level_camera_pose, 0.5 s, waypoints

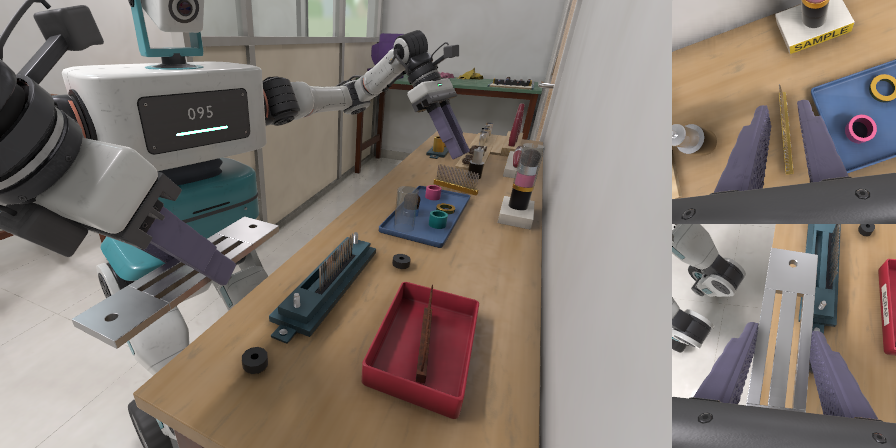R -135 203 312, 28 79 55, 89 0 -45, 51. L 286 232 832, 45 81 -38, -64 0 -77, 28. Base. Camera 326, 1 45 89, 100 -2 0
R466551328528579555589500455051 L572558458545581462436500423028 B500500500

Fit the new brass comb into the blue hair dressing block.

R466551328528579555589500455041 L573569458544581460433500426028
